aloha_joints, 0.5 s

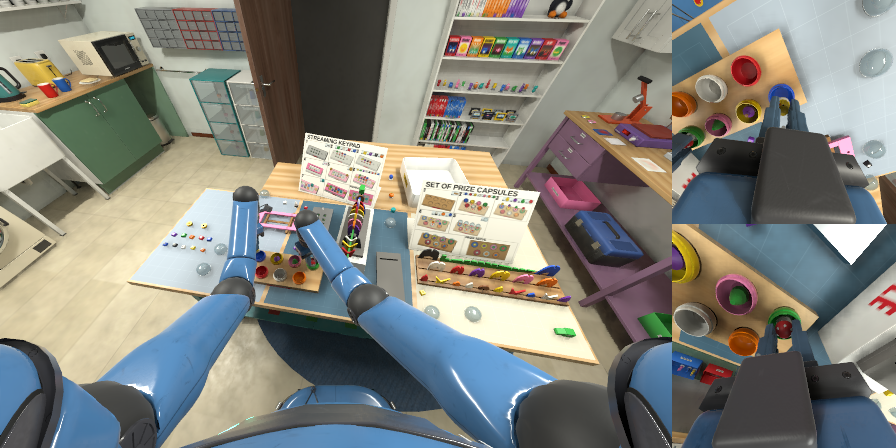R joints -32 41 53 0 -94 -4, 579 92 884, 0 0 -100, 58 -82 0, 24. L joints 7 38 66 -9 -111 126, 614 316 929, -15 14 -98, 70 72 0, 15. Torso joints 706. Base. Head 0 49. Camera 109 0 1630, 66 0 -75, 0 -100 0
[0.124, 0.665, 1.148, -0.164, -1.938, 2.196, 0.16, -0.552, 0.717, 0.928, -0.001, -1.643, -0.062, 0.25, 0.706, 0.000, 0.000, 0.000, -0.002, 0.849]

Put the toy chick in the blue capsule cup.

[0.124, 0.665, 1.148, -0.164, -1.938, 2.196, 0.14, -0.552, 0.719, 0.905, -0.001, -1.621, -0.063, 0.41, 0.706, 0.000, 0.000, 0.000, -0.005, 0.849]
